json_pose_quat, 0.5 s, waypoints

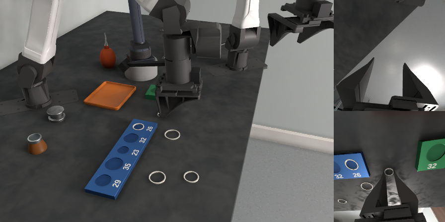R 235 -17 12, 4 7 -100, -85 52 0, 22. L 259 294 162, -3 -1 -100, 8 100 -1, 75. Camera 832 -240 436, -78 30 -55, 36 93 0
{"right": {"position": [0.235, -0.017, 0.012], "rotation": [0.035, -0.487, 0.872, 0.020], "gripper": 0.022}, "left": {"position": [0.259, 0.294, 0.162], "rotation": [0.013, -0.038, -0.999, 0.006], "gripper": 0.075}}

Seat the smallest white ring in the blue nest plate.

{"right": {"position": [0.236, -0.021, 0.039], "rotation": [0.030, -0.491, 0.870, 0.017], "gripper": 0.012}}
